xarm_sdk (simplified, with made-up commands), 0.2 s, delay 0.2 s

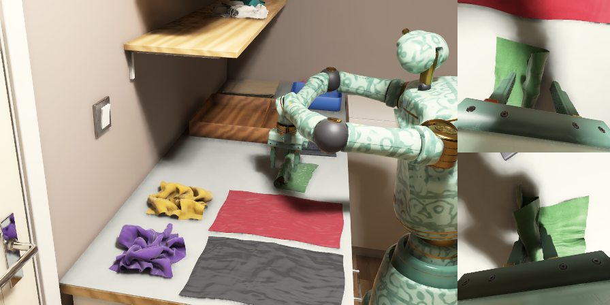R 526 -63 17, 2 0 -100, -99 16 -2, 24. L 543 74 58, 0 0 -100, 99 -15 0, 64. Base. Camera 466 1579 740, 16 -91 -39, -98 -19 3
right.set_servo_cartesian([526.2, -62.7, 16.9, -179.0, 0.4, -99.2])
right.set_gripper_position(182)
left.set_servo_cartesian([543.1, 74.1, 58.2, 179.8, -0.2, 81.6])
left.set_gripper_position(498)
base.move(0.0, 0.0, 0.0)

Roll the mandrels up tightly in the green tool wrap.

right.set_servo_cartesian([526.7, -62.8, 16.2, -179.0, 0.3, -99.3])
right.set_gripper_position(170)
left.set_servo_cartesian([542.8, 69.3, 36.2, 179.8, -0.2, 81.6])
left.set_gripper_position(459)
base.move(-0.1, -0.1, 0.0)
